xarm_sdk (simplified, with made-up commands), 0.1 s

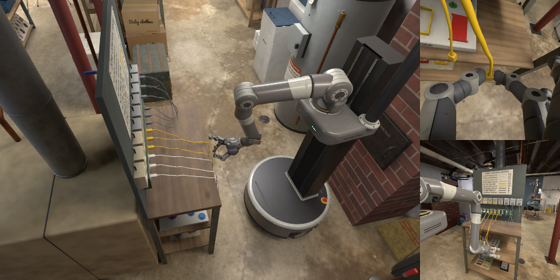R 497 -232 587, 68 -32 -65, -18 -94 28, 8, tips 0 -18 175, 30 98 174, 0 14 177, -30 102 173. Base. Camera 893 680 1919, -23 -59 -77, -95 32 3
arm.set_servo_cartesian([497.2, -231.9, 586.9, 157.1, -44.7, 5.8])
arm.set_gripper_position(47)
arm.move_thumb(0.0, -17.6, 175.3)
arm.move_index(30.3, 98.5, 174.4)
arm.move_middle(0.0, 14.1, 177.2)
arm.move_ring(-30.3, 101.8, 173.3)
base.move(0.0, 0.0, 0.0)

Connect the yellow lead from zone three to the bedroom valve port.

arm.set_servo_cartesian([481.7, -238.5, 613.8, 150.2, -41.2, 22.1])
arm.set_gripper_position(0)
arm.move_thumb(0.0, 2.4, 166.4)
arm.move_index(30.3, 94.5, 176.4)
arm.move_middle(0.0, -16.9, 161.5)
arm.move_ring(-30.3, 97.8, 175.3)
base.move(0.1, 0.0, 0.0)
